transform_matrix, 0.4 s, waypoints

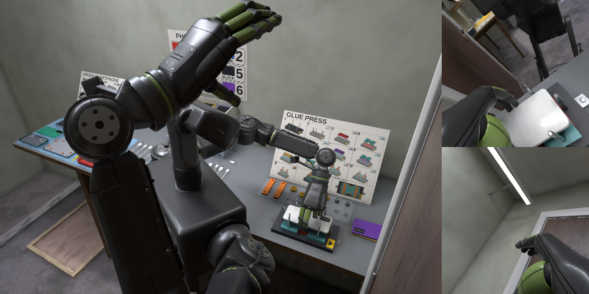R 57 -200 770, 91 15 -39, 39 4 92, 96, tips 15 -12 123, 21 106 124, 4 106 125, -13 107 122, -28 104 102. L 443 5 72, 1 0 -100, 84 54 1, 69, tips 15 -3 125, 24 -88 126, 6 -88 125, -10 -43 56, -22 -42 51. Base. Camera -182 -570 920, 38 74 -55, 87 -48 -4
right matrix: -0.156 0.393 0.906 0.057 0.987 0.037 0.154 -0.200 0.027 0.919 -0.394 0.770; gripper: 0.096; thumb: 0.015 -0.012 0.123; index: 0.021 0.106 0.124; middle: 0.004 0.106 0.125; ring: -0.013 0.107 0.122; little: -0.028 0.104 0.102
left matrix: -0.535 0.844 0.015 0.443 0.844 0.536 -0.001 0.005 -0.009 0.012 -1.000 0.072; gripper: 0.069; thumb: 0.015 -0.003 0.125; index: 0.024 -0.088 0.126; middle: 0.006 -0.088 0.125; ring: -0.010 -0.043 0.056; little: -0.022 -0.042 0.051
base: 0.000 0.000 0.000

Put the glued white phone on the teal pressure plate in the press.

right matrix: -0.156 0.393 0.906 0.057 0.987 0.038 0.154 -0.200 0.026 0.919 -0.394 0.770
left matrix: -0.536 0.844 0.017 0.443 0.844 0.536 0.000 0.005 -0.009 0.014 -1.000 0.048; gripper: 0.055; thumb: 0.015 -0.027 0.124; index: 0.023 -0.077 0.125; middle: 0.006 -0.076 0.124; ring: -0.010 -0.044 0.055; little: -0.021 -0.042 0.051
